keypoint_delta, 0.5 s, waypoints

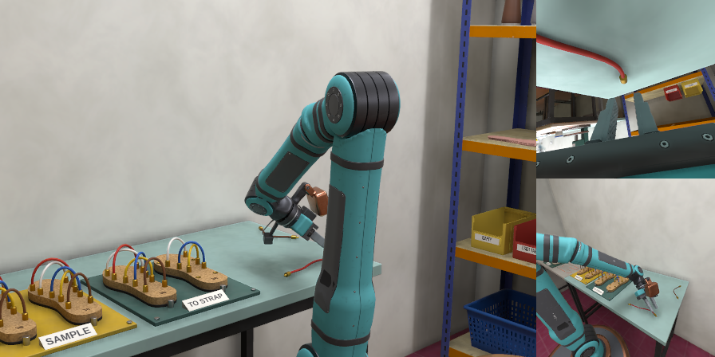R 154 576 1851, 72 65 25, -33 0 95, 24. Camera 627, 0 21 98, 100 -1 0

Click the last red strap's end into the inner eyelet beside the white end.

R497539512508491484516491486
